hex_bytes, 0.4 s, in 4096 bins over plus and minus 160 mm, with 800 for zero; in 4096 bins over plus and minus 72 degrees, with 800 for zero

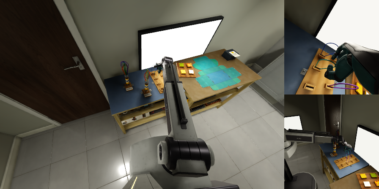R 154 751 771, -1 100 0, -20 0 98, 6, tips 17 29 104, 18 63 105, 7 36 86, -9 31 78, -18 32 70. Base. Camera 892, 0 84 55, 100 0 0

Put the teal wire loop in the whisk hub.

80E84481A800800800FFF80284780280E7B27F0800800800800800800800800800800800800
